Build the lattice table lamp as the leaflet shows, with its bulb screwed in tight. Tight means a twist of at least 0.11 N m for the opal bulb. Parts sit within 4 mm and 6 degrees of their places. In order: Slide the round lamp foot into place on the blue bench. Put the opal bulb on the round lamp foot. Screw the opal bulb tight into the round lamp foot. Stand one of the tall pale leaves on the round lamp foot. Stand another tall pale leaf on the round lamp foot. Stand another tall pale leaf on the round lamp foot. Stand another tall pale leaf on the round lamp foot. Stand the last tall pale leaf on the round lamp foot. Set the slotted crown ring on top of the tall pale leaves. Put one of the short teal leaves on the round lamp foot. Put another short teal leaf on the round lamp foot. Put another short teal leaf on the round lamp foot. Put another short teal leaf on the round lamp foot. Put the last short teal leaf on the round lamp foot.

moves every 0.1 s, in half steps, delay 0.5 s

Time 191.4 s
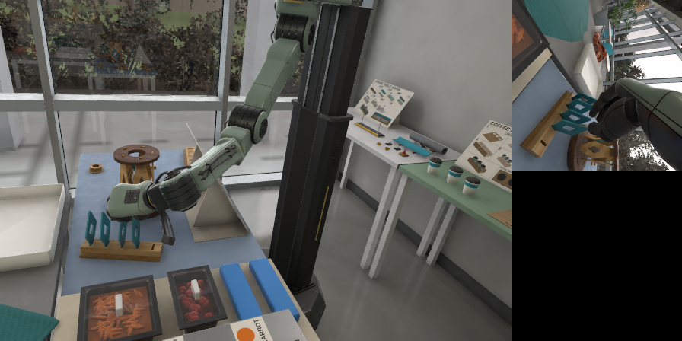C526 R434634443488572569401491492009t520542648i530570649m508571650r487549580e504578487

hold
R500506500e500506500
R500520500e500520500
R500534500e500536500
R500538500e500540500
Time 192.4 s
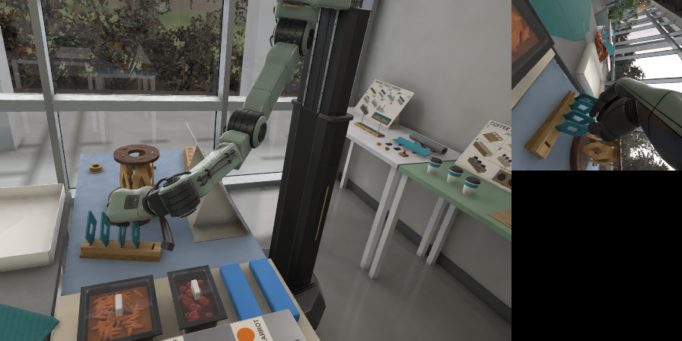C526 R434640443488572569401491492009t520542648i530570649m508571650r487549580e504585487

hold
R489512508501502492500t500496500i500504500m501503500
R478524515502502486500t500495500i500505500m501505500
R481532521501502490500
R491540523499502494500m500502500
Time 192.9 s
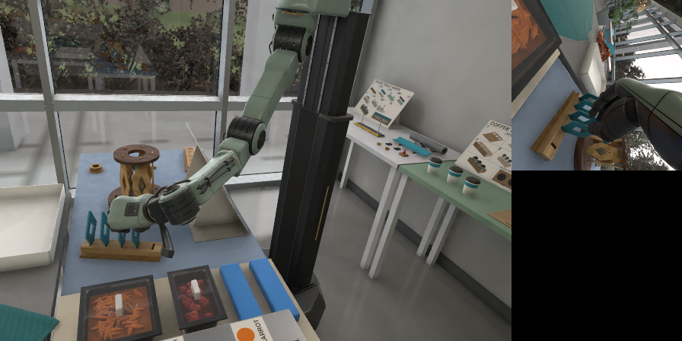C526 R434643443488572569401491492009t520542648i530570649m508571650r487549580e504587487

R497542525
R499538524
R499532520
R498526516
R499514510
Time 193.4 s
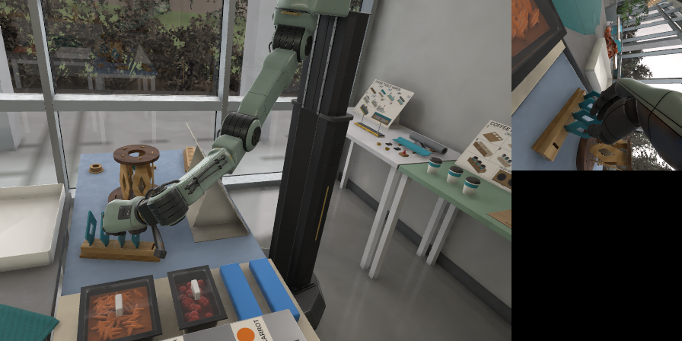C526 R431649446494572569400499493018t519538648i530575649m509575650r487549580e500584487

hold
hold
hold
Rt500501500m500498500
Rt500505500i500497500m500495500
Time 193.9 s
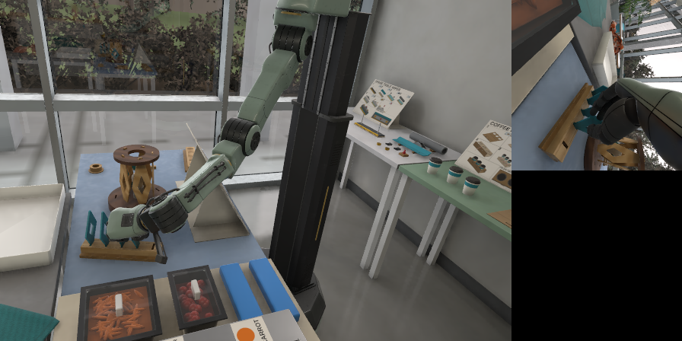C526 R431658452495572569400499493018t520537648i530575649m508575650r487549580e500590492

hold
Ri500497500m500495500
Rt500504500i500496500m500495500
Rm500495500
Rt500504500i500496500m500495500
Rt500504500i500496500m500495500
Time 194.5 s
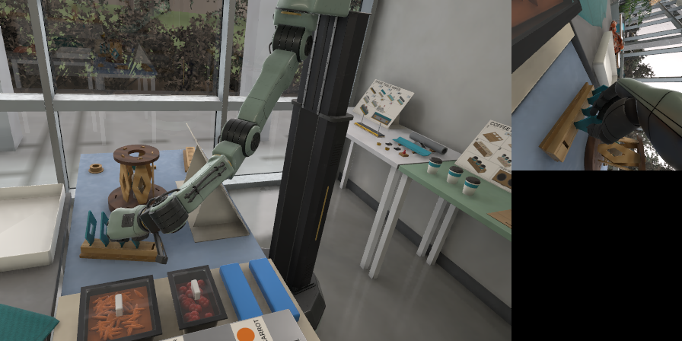C526 R431658452495572569400499493014t520540648i530574650m508572650r487549580e501590492

Rt500499500i500496500m500499500
Ri500496500
Ri500496500
Rt500504499i500500499m500497499
Rt501512496i499497498m499494497r500500498
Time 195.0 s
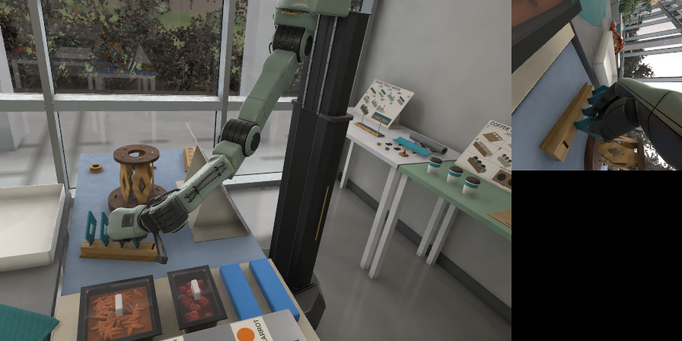C526 R431658452495572569400499493003t520544649i530569650m508565650r487549580e501590492

Rt502519494i499495498m499491496r500500496
R500498500t502520493i498492497m499490495
R500482500t502518494r500500496
R498466500r500500497
R498462500r500500497
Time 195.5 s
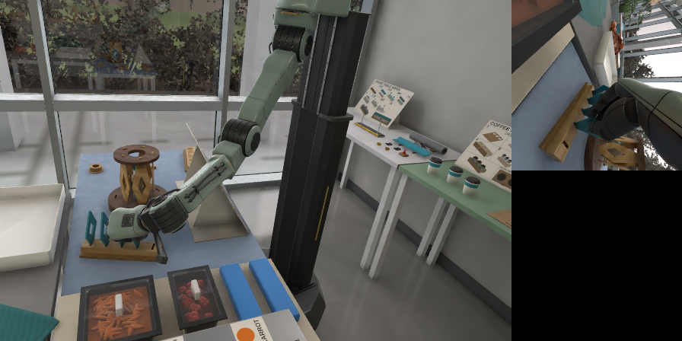C526 R431658452495572569400499493001t520544649i531565649m508564650r487549579e501590492

R498466500r500501497
R500480500
Rr500501497
R500500500
Rr500501497
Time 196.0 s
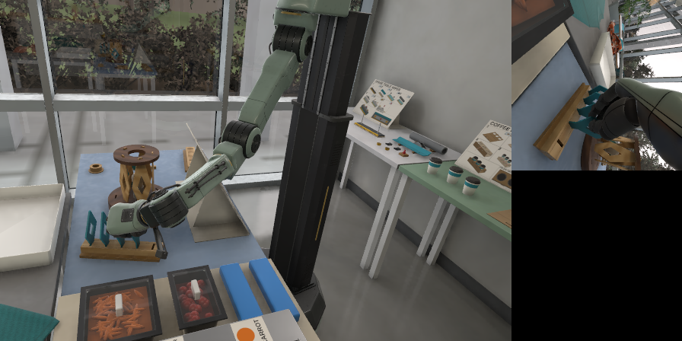C526 R430653452495572569400499493000t520546648i530564649m509563650r487549574e501592493

R500496500
R498478498
R497456496t501518494r500501499
R498434498
R500424502
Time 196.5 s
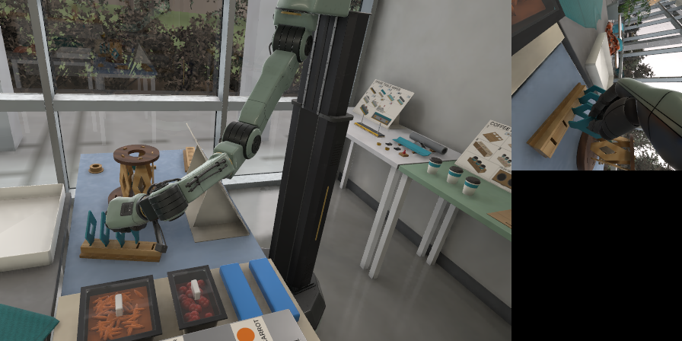C526 R430649452495572569400499493000t520546648i530564649m509563650r487550569e501593494

R503434504
R503452504
R500474502
hold
R500500500
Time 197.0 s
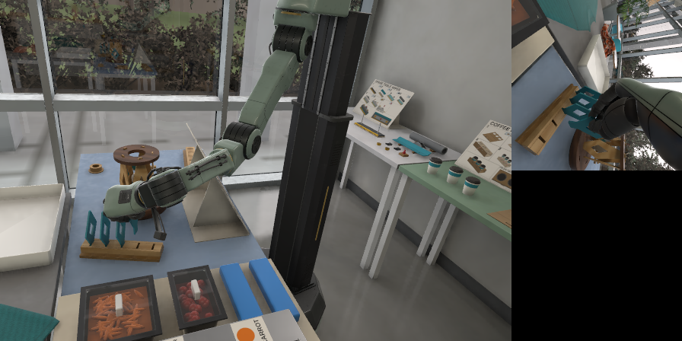C526 R430636452495572569400499493000t520546648i530564649m509563650r487551568e502594494

hold
hold
R500494500e500494500
R500482500e500482500
R500470500e500470500
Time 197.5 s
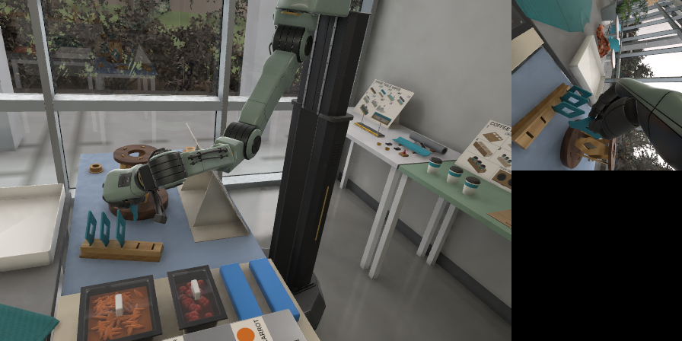C526 R430629452495572569400499493000t520546648i530565649m509563650r487551568e502594494

R500460500e500462500
R500450500e500460500
R500452500e500460500
R500460500e500462500
R500464502e500464500
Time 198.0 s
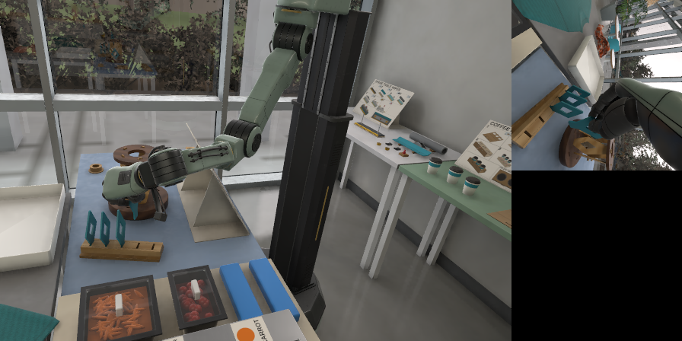C526 R430626452495572569400499493000t520546648i530565649m509563650r487551568e502590494

R500464502e500464500
R500464500e500462500
R500464500e500462500
R500462500e500462500
R500462500e500462500
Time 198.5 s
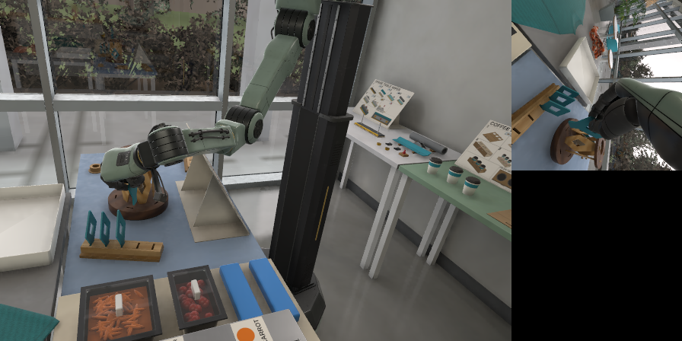C526 R430613452495572569400499493000t520546648i530565649m509563650r487551568e501579494

R500464500e500462500
R500462500e500462500
R500462500e500462500
R500462500e500462500
R500464500e500462502
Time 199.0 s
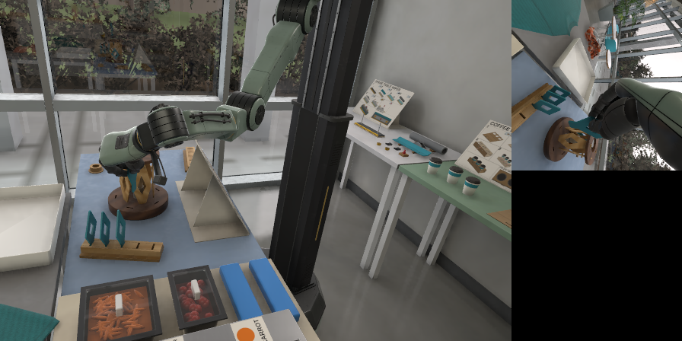C526 R430603452495572569400499493000t520546648i530565649m509563650r487551568e501568494

R500464500e502462502
R500470502i499493498m498490495e502462502
R500480502e502470502
R500492500
hold
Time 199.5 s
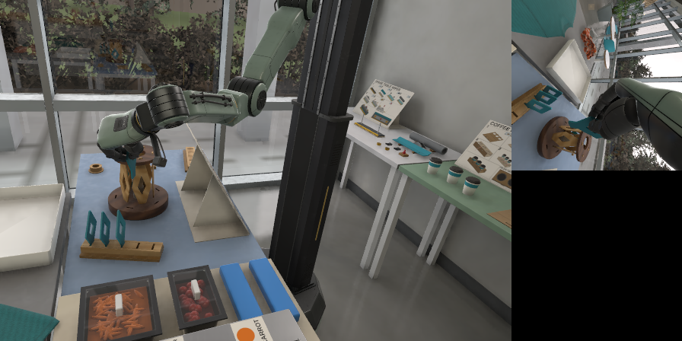C526 R430593452495572569400499493000t520546648i530565649m509563650r487551568e501560494

hold
hold
hold
R488514514497500505500
R474534530493500507500
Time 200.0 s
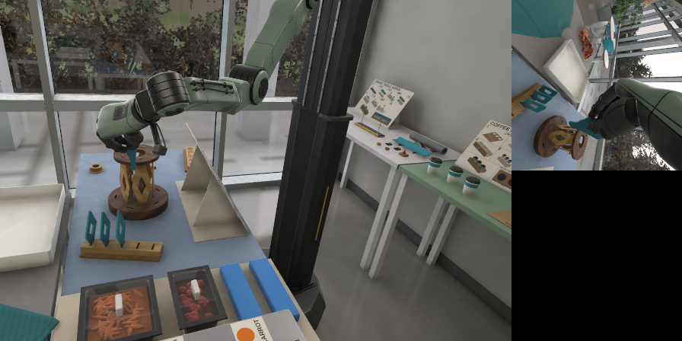C526 R430588452495572569400499493000t520546648i530565650m507563650r487551568e502552494

R462556550489498510500t500517494i499493497
R454568561487496510500
R449572570491496509500
R447570572495494507500
R445572570500488502500
R442572566508484497500
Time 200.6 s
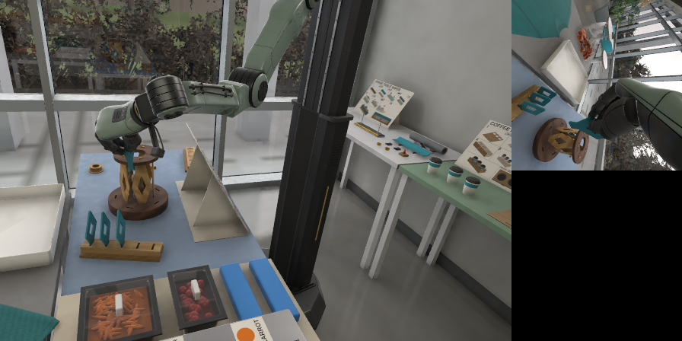C526 R426593456492574566400495493000t520546648i530565650m507563650r487551568e502558501

R440572565515482490500
R438572565518482487500
R438570567517482490500
R443566570513486492500
R450566575506492497500
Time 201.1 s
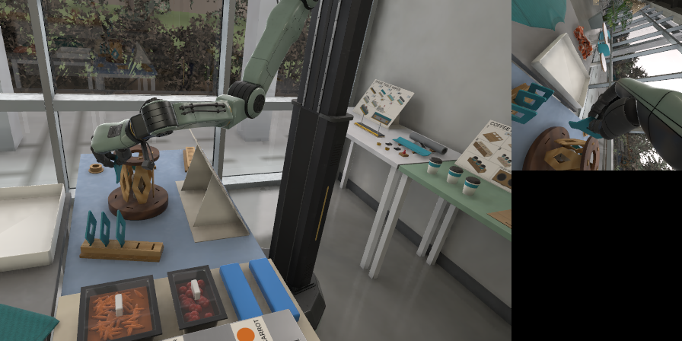C526 R413611473485577562401490488000t519546648i531565650m507563650r487551568e501568515

R454564577498496502500
R464562576495500507500
R473554568491502509500
R485542551493500507500
R498528533495500505500
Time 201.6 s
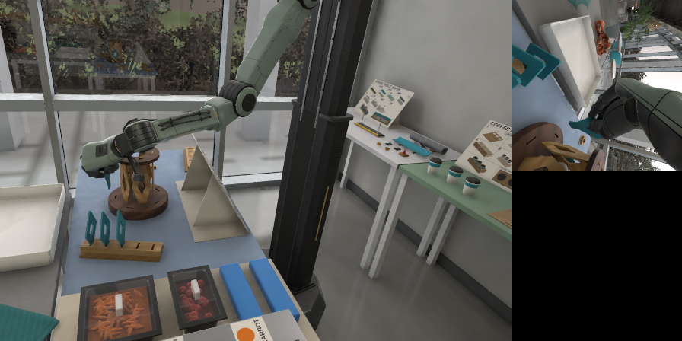C526 R395632494482568571404503473000t519546648i531565649m507563650r487551568e493569524

R513518520
R522510511
R515504504
R506502501
hold
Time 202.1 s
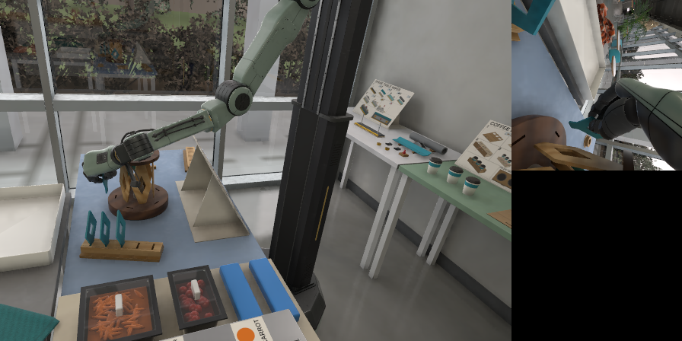C526 R387647512479571567404497473000t519546648i531565649m507563650r487551568e492572532

R500500500
R502500502
R512502502500496498500i498492497
R521504503499492496500
R517510504
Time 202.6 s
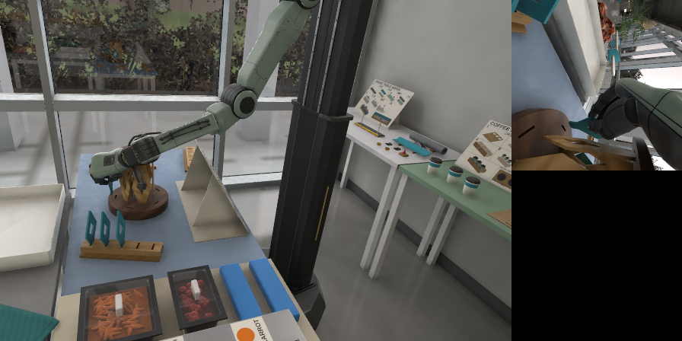C526 R390649514479571567404496473000t519546648i531565649m507563650r487551568e496575534

R506514503500498500500
R502516500
R500514498
hold
R500502502
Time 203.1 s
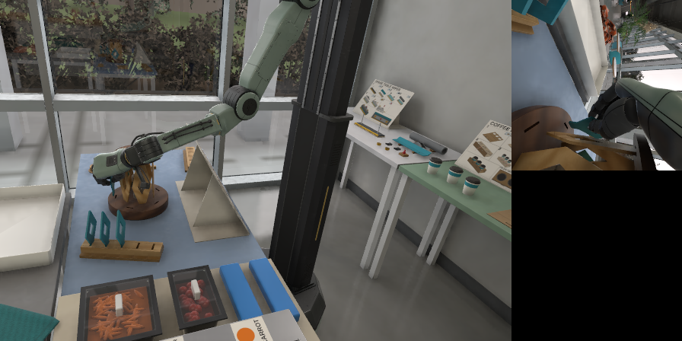C526 R393650514478572566405498470000t519546648i531565649m507563650r487551568e499577537

hold
hold
R500510500
R500518500
R500520500
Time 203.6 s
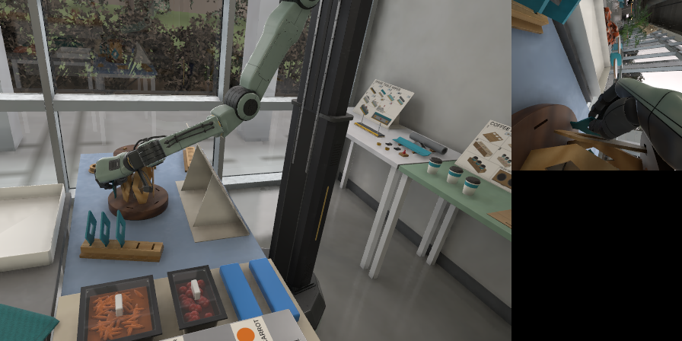C526 R394653514477572566405498469000t519546648i530565649m507563650r487551568e499577537

R500516500
R500508500
R500502500
hold
hold
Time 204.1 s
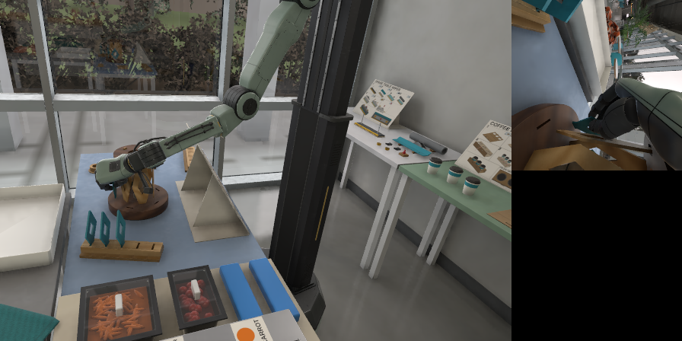C526 R394656515477572566405498470000t519546648i530565649m507563650r487551568e497576535

Rt500509497i499496498m500495497
Rt500501500i500499500m500499500
Rt500499500i500501500m500501500
Ri500501500
Rt500500499i500501500m500501500
Rt500499500i500501500m500501500
Rt500497500i500504500m500504500
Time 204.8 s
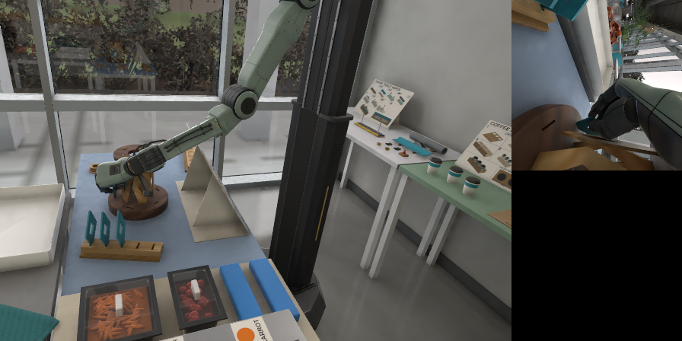C526 R394657515477572566405498469000t519546649i530565649m507564650r487551568e497575535

Rt500497500i500503500
Rt500498500m500504500r500499502
Ri500501500r500499506
R502498488t500501500r500497508
R504494469r500498508
R506490455496500501500m501500499r500499506
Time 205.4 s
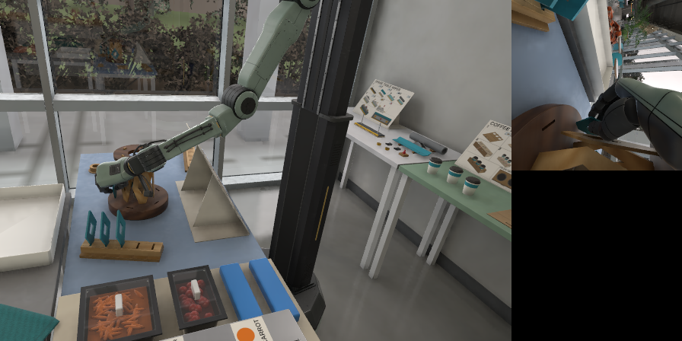C526 R394657515477572566405498469006t519542649i531568650m507567650r487551568e497575535

R509488448490502501500r500500504
R515484447478508501500
R523480448464514501500
R535476447452516501500
R543472444445518497500
